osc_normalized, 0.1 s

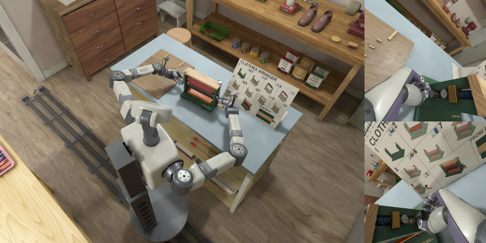R 680 189 932, -9 94 -34, 88 -9 -47, 29, tips 15 25 124, 21 69 125, 4 68 125, -13 68 122, -28 70 109. L 570 489 930, 32 -88 -34, -76 -46 47, 0, tips 13 -48 121, 22 -52 126, 4 -50 125, -13 -50 122, -28 -53 109. Base. Camera -195 -617 2293, 33 48 -81, 82 -57 0

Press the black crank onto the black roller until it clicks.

[-0.006, 0.010, 0.003, 0.000, 0.000, 0.000, 0.54, -0.001, -0.011, 0.000, 0.000, -0.012, 0.000, 0.000, -0.015, 0.000, 0.000, -0.014, 0.000, 0.000, -0.014, 0.000, 0.000, 0.000, 0.000, 0.000, 0.000, 0.000, 1.00, 0.000, 0.000, 0.000, 0.000, 0.000, 0.000, 0.000, 0.000, 0.000, 0.000, 0.000, 0.000, 0.000, 0.000, 0.000, 0.000, 0.000, 0.000]
